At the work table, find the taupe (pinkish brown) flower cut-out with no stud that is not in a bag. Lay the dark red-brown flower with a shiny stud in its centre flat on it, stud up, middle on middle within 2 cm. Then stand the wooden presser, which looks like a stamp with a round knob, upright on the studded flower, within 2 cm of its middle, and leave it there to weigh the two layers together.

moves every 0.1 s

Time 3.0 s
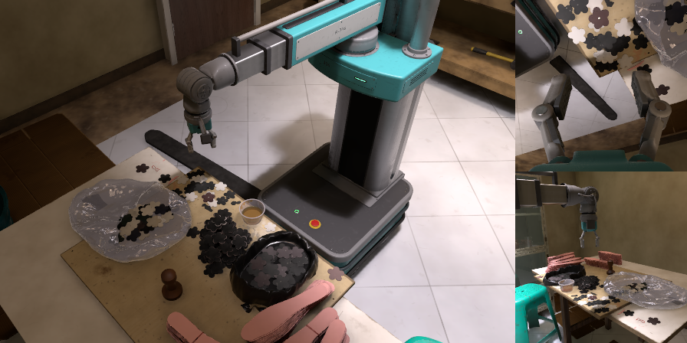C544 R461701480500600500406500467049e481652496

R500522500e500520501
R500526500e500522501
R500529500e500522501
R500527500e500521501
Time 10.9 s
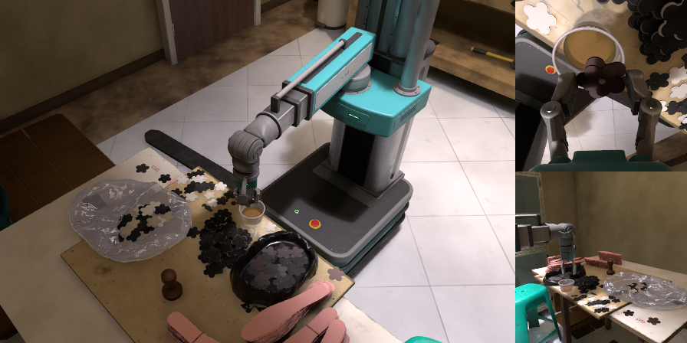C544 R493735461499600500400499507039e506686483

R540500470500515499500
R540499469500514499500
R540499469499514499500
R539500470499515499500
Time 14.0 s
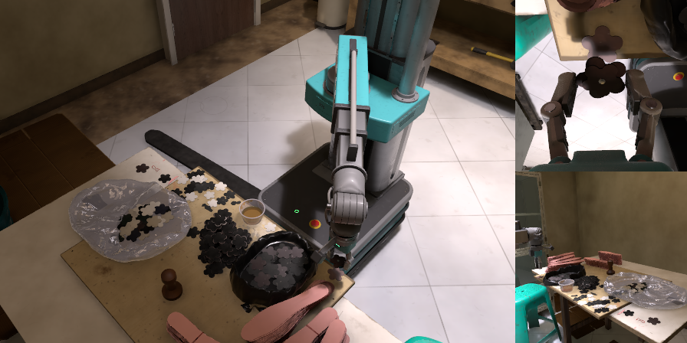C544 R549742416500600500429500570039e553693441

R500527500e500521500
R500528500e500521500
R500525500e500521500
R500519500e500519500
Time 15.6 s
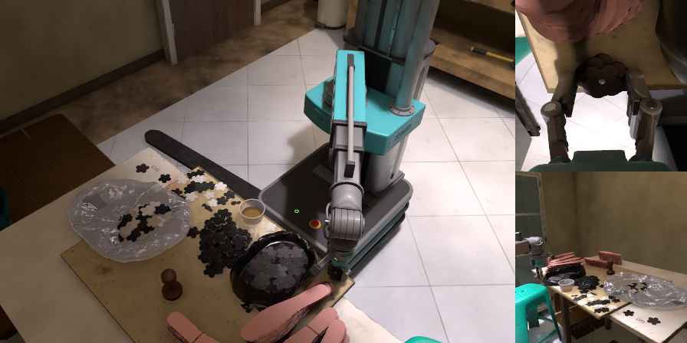C544 R549754416500600500429500570039e554706440

hold
hold
hold
hold
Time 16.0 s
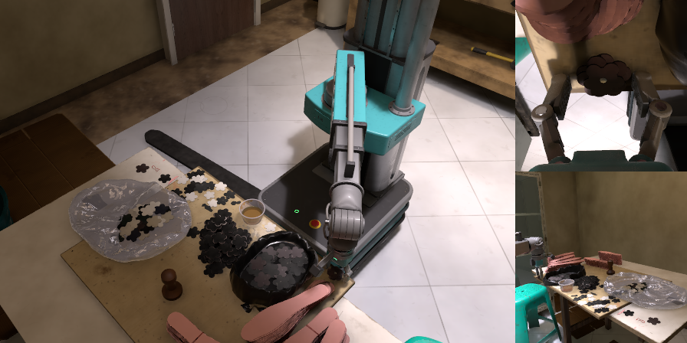C544 R549754416500600500429500570049e554706440

hold
R500498500
R500493500e500493500
R500485500e500486500
R500478500e500480500
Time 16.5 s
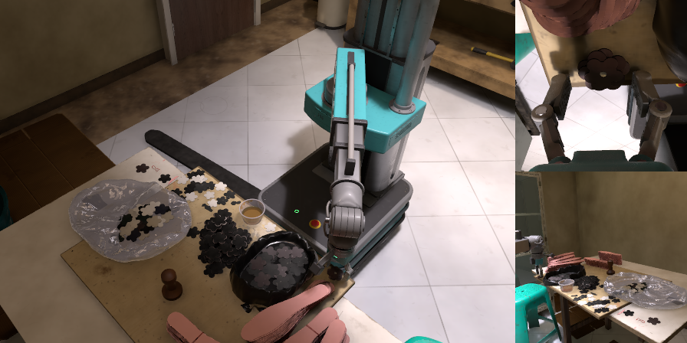C544 R549751416500600500429500570049e554702440

R500473500e500478500
R500471500e500478500
R500471500e500479500
R500472500e500479500
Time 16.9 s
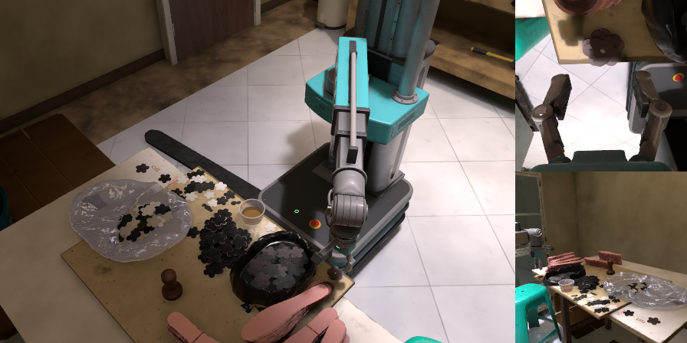C544 R549741416500600500429500570049e554692440

R500472500e500479500
R500472500e500479500
R500475500e500479500
R500481500e500481500
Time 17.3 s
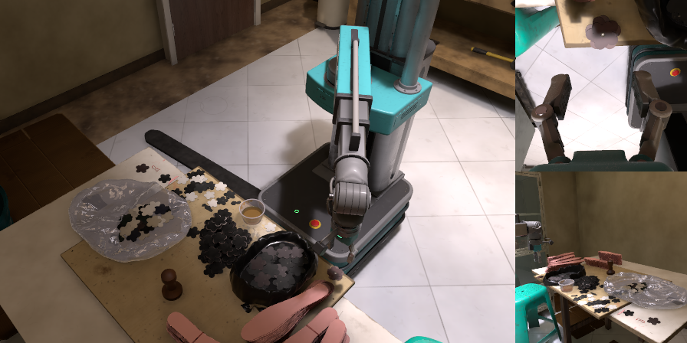C544 R549731416500600500429500570049e554682440

hold
hold
R500501500
hold
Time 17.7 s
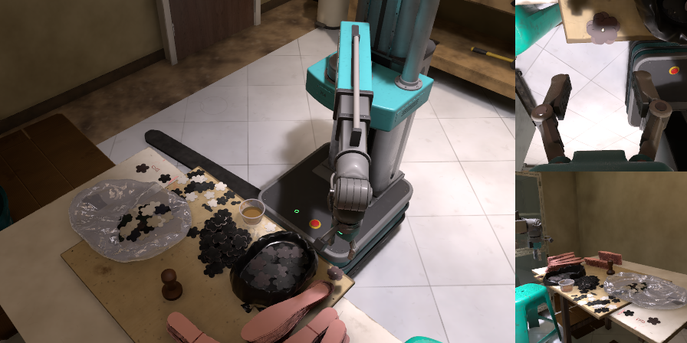C544 R549729416500600500429500570049e554680440

hold
R494499499500500500514
R487499499
R475500497
R464500495
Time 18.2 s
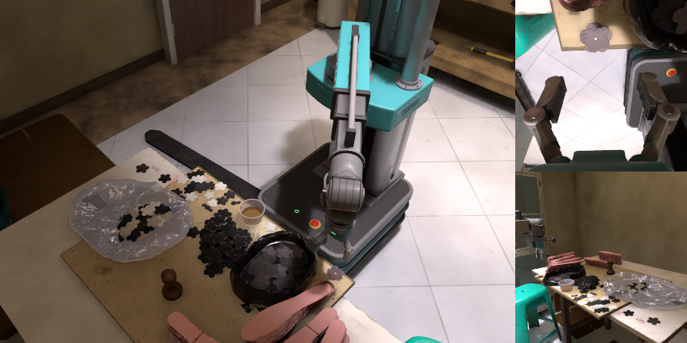C544 R543729415500600500429500570061e548680440

R455500494
R450500494
R448500494
R447500493
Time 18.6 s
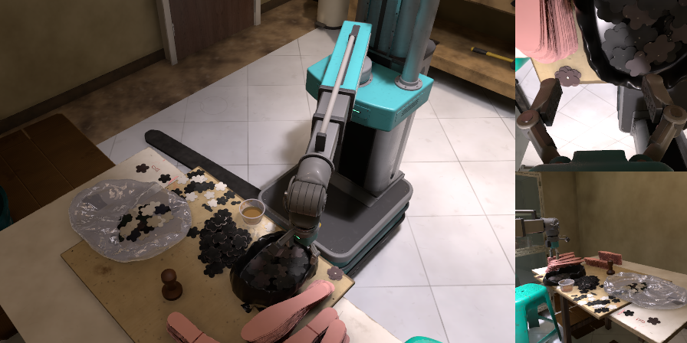C544 R521729413500600500429500570063e530680436

R447500493
R448500493
R448500494
R447500494
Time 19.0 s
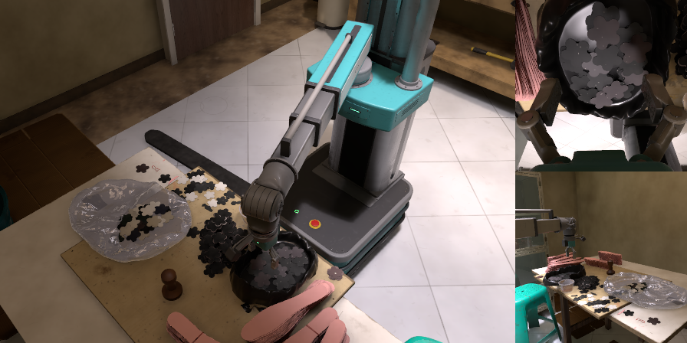C544 R498729410500600500429500570063e509680432

R448500493
R448500493
R448500493
R448500494
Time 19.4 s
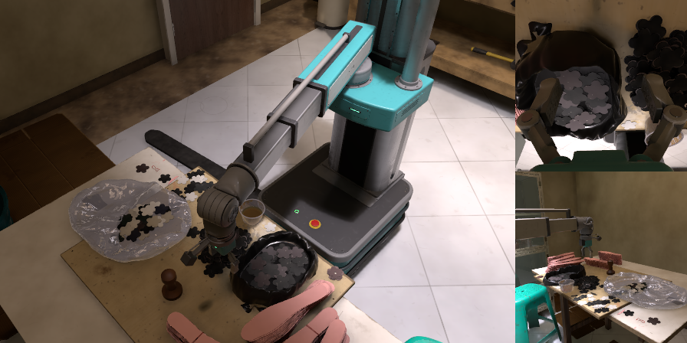C544 R474729407500600500429500570063e487680428

R448500494
R449500494
R454500494
R460500495
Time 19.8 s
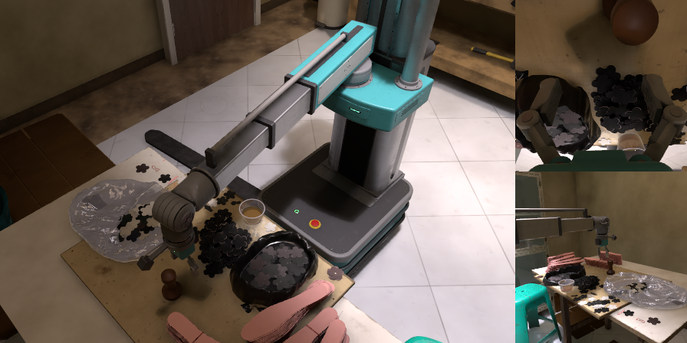C544 R452729405500600500429500570063e467680425

R472500496
R484500498
R493499499
hold
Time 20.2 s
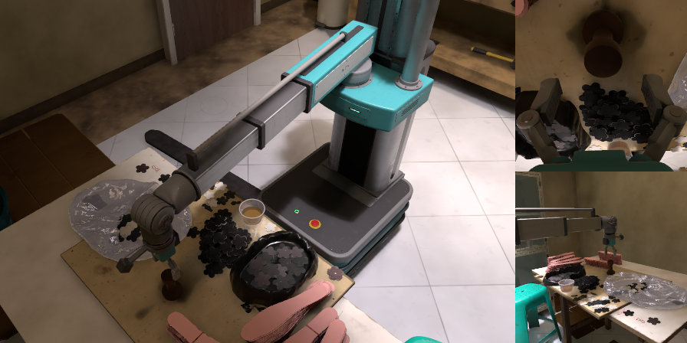C544 R443729404500600500429500570063e459680423

hold
hold
R500502500
R500509500e501509501
R500517500e501517501
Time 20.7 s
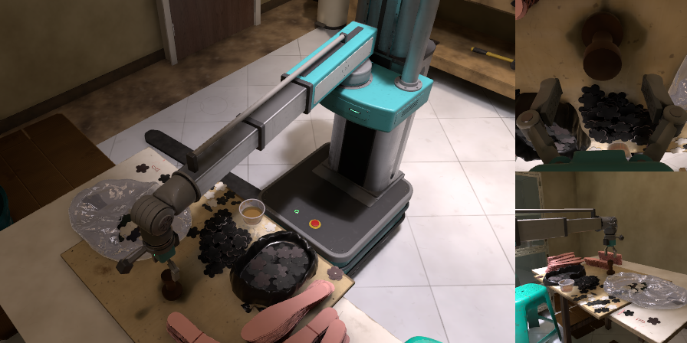C544 R443730404500600500429500570063e459682423

R500522500e501521501
R500523500e501522501
R501518501e501518501
R501510501e501510501
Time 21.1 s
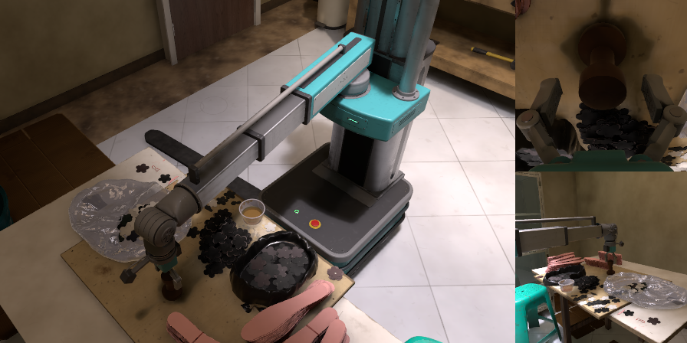C544 R443740404500600500429500570063e459691423

R500502500
hold
hold
hold
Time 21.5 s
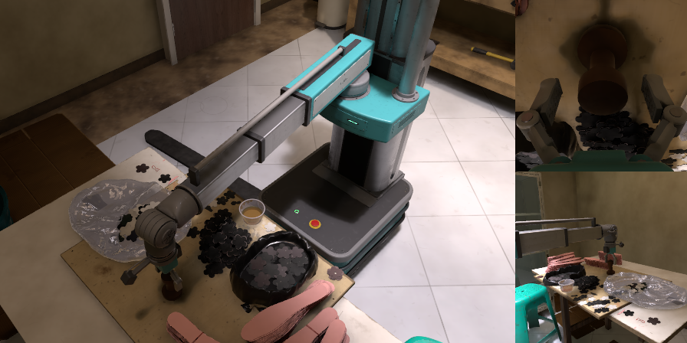C544 R443740404500600500429500570063e459692423

R500499500500500500465
hold
hold
hold
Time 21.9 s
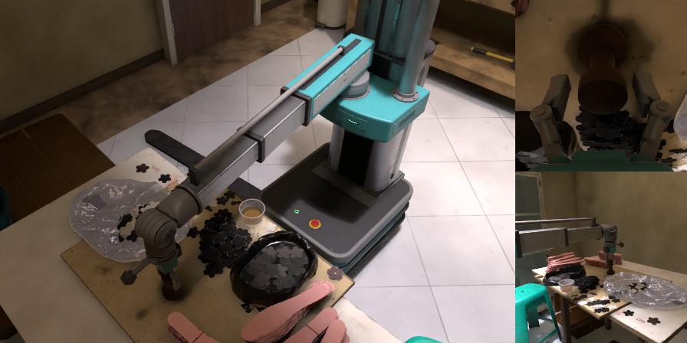C544 R443740404500600500429500570046e459691423

hold
hold
hold
hold
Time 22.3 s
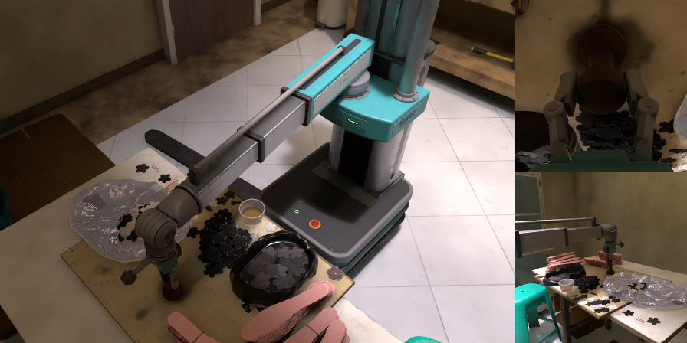C544 R443740404500600500429500570036e459691423

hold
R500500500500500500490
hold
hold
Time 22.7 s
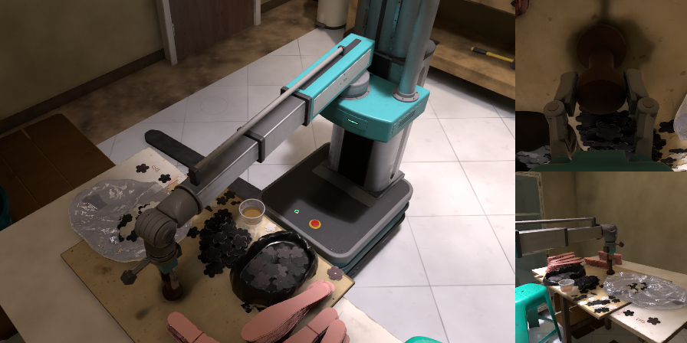C544 R443740404500600500429500570036e459691423

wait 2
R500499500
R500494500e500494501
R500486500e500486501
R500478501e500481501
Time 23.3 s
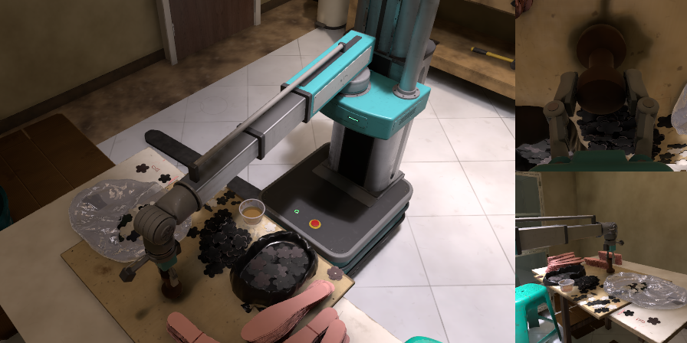C544 R443736404500600500429500570036e459689423

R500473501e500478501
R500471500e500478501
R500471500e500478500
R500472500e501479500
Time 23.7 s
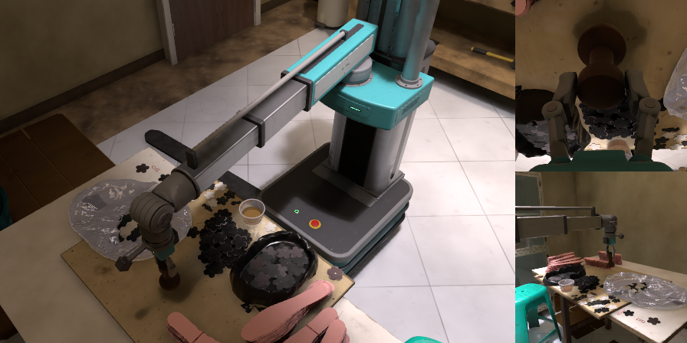C544 R443726404500600500429500570038e459678423

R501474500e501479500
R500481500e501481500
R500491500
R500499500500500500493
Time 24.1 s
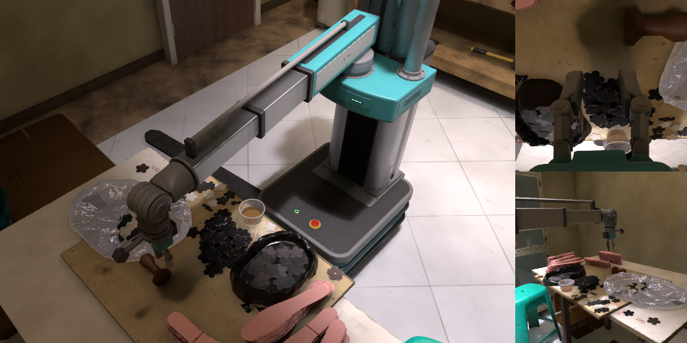C544 R443720404500600500429500570026e459671423

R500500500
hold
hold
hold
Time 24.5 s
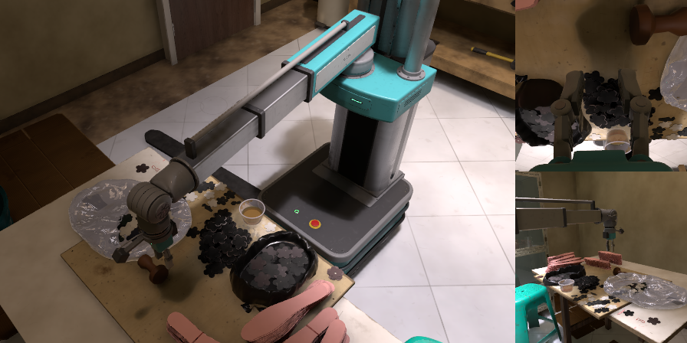C544 R443720404500600500429500570028e459671423

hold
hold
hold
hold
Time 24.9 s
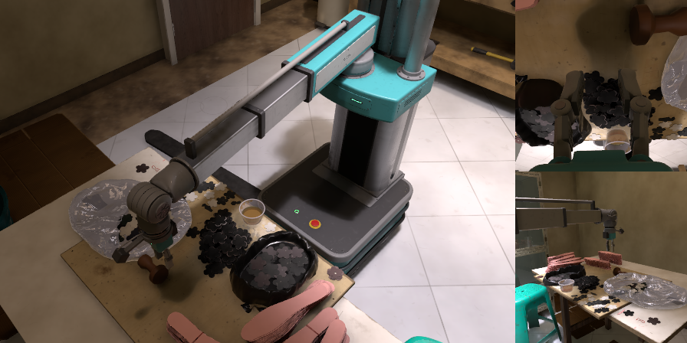C544 R443720404500600500429500570028e459671423

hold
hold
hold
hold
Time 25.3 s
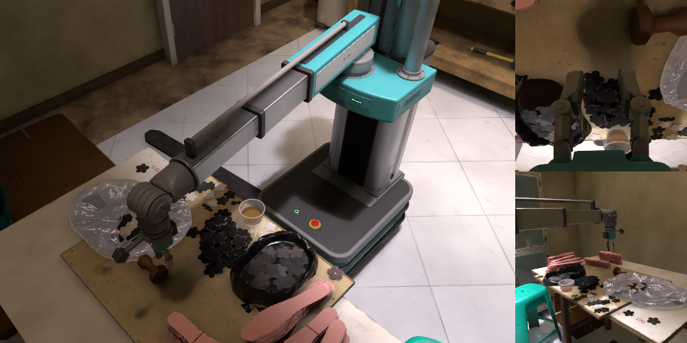C544 R443720404500600500429500570028e459671423

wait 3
R499500502500503500527
R497500505501506499500
R495500510501512498500
R493500513502517498500
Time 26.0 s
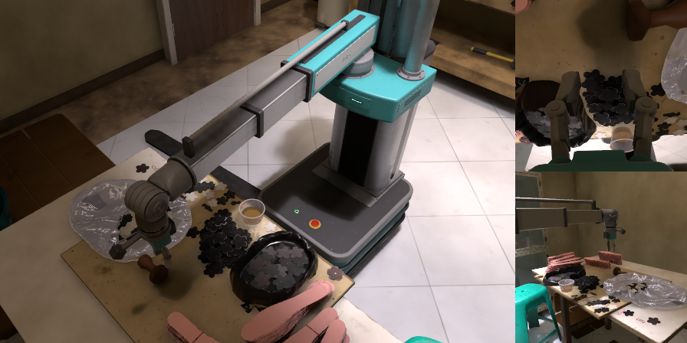C544 R442720406501600501437500577038e457671425

R493499516502521497500
R492499517502524496500
R491499517502526496500
R492499515502526496500
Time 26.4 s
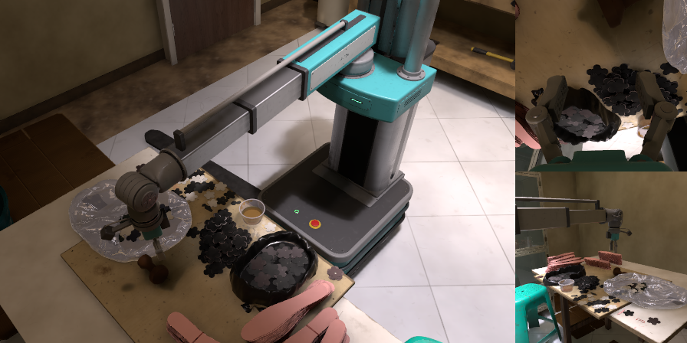C544 R438720413507600502468500595055e451671431

R492499513501525496500
R491499512500525496500
R491499511500525496500
R491498509500526495500
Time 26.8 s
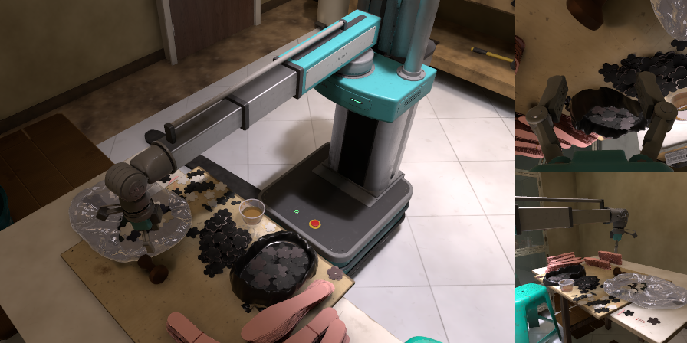C544 R435719419514599499506500600055e445671437

R489498508500526495500
R489498507499525496500
R488498506498525497500
R486498505498525496500
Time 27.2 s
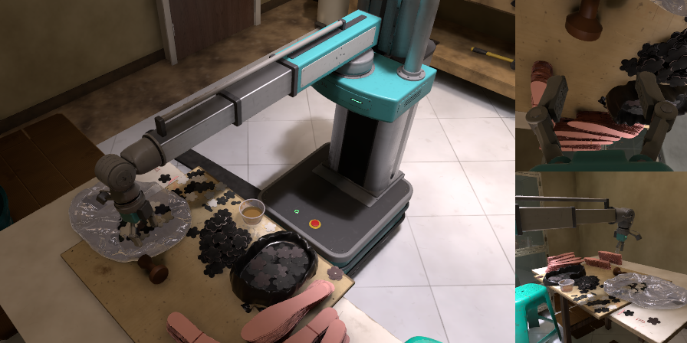C544 R430719422518598491545500589055e439671444

R487498503498522497500
R488498503498519498500
R491498503499514498500
R494499501499508499500
